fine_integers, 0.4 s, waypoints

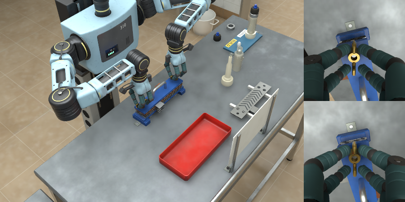R 349 -106 107, -1 0 -100, -98 20 1, 10, tips 18 -13 131, 19 14 131, -19 14 131, -19 -14 131. L 349 114 107, 0 0 -100, 97 -25 0, 10, tips 18 13 131, 19 -13 131, -19 -13 131, -19 14 131. Base. Camera 1099 -805 1162, -49 50 -72, 74 67 -5
34915,-10607,10669,19837,-24318,-61,1015,1843,-1277,13107,1857,1358,13069,-1857,1358,13069,-1857,-1359,13069,34920,11438,10722,24800,19265,16,992,1848,1301,13107,1857,-1311,13092,-1857,-1311,13091,-1857,1385,13084,0,0,0

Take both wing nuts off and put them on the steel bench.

34915,-10613,10564,19837,-24327,-61,228,1843,-842,13121,1857,1223,13079,-1857,706,13072,-1857,-700,13071,34929,11452,10616,24793,19256,26,0,1848,868,13122,1857,-1157,13114,-1857,-1143,13108,-1857,726,13086,0,-4,0
